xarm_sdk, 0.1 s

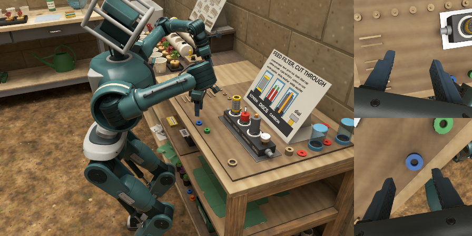R 340 107 89, -1 2 -100, -28 -96 -1, 53. L 406 272 235, 34 0 -94, 0 -100 0, 51. Base. Camera 306 -1074 834, -5 83 -55, 100 3 -4
right.set_servo_cartesian([340.3, 107.1, 88.9, -179.3, 1.1, -16.1])
right.set_gripper_position(408)
left.set_servo_cartesian([406.1, 271.6, 234.8, -179.8, -19.9, 0.0])
left.set_gripper_position(395)
base.move(0.0, 0.0, 0.0)

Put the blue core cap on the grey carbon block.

right.set_servo_cartesian([340.8, 106.3, 79.9, -179.6, 0.7, -15.1])
right.set_gripper_position(361)
left.set_servo_cartesian([405.9, 271.8, 234.6, -179.8, -19.9, 0.1])
base.move(0.0, -0.1, 0.0)
